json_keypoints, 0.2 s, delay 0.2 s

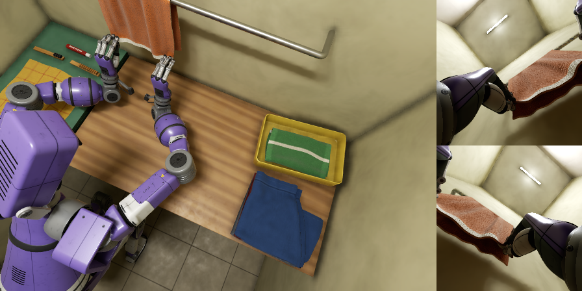R 710 -109 276, 90 -1 43, -43 0 90, 0, tips 15 39 126, 21 50 126, 4 50 127, -13 46 121. L 706 94 284, 90 0 44, 44 0 -90, 0, tips 14 -35 125, 21 -49 125, 4 -49 126, -13 -47 122. Base. Camera 237 -472 987, 32 8 -94, 39 -92 5
{"right": {"points": [601.6, -108.0, 224.5, 714.2, -108.7, 267.2, 705.6, -108.7, 285.3], "thumb": [15.5, 38.5, 125.6], "index": [20.8, 50.3, 125.5], "middle": [3.8, 50.0, 127.1], "ring": [-12.6, 46.5, 121.2]}, "left": {"points": [598.7, 94.1, 230.6, 710.8, 94.4, 274.5, 701.9, 94.4, 292.5], "thumb": [13.6, -35.2, 125.4], "index": [21.4, -48.8, 125.2], "middle": [4.3, -49.1, 126.5], "ring": [-12.7, -46.6, 121.9]}, "base": [0.0, 0.0, 0.000]}

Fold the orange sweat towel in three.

{"right": {"points": [597.8, -107.8, 226.7, 710.2, -108.6, 269.9, 701.5, -108.6, 287.9], "thumb": [20.4, 81.6, 101.2], "index": [18.8, 27.4, 113.6], "middle": [5.2, 34.9, 118.3], "ring": [-12.6, 46.4, 121.2]}, "left": {"points": [594.4, 94.4, 232.9, 706.4, 94.7, 277.2, 697.5, 94.6, 295.1], "thumb": [20.8, -79.0, 101.5], "index": [17.9, -25.0, 112.6], "middle": [5.2, -35.0, 118.6]}, "base": [-84.8, 0.0, -0.001]}
